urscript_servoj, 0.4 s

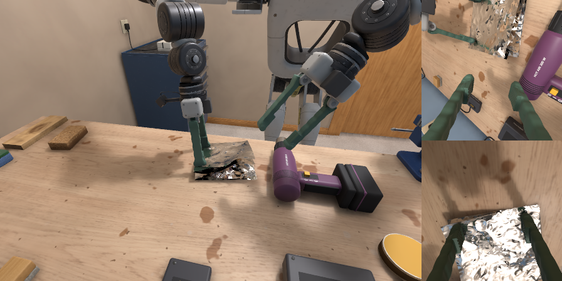R joints 120 49 -113 95 -57 1 38, 605 -345 29, 15 16 -98, -98 -12 -17, 96. L joints 97 -5 -54 60 -73 -26 143, 667 -158 155, 22 -55 -81, -7 82 -57, 60. Torso joints 476. Camera 1065 -214 391, -81 -19 -56, -22 98 -1
servoj([2.0925, 0.8475, -1.9704, 1.6548, -0.9988, 0.0218, 0.6663]) # right
rq_move(58) # right
servoj([1.6941, -0.0842, -0.9456, 1.0475, -1.2818, -0.4567, 2.4907]) # left
rq_move(132) # left
set_torso([0.476])

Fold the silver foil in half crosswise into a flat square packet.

servoj([2.0941, 0.8465, -1.9706, 1.6534, -1.0036, 0.0229, 0.6664]) # right
servoj([1.6948, -0.0842, -0.9452, 1.0460, -1.2815, -0.4557, 2.4893]) # left
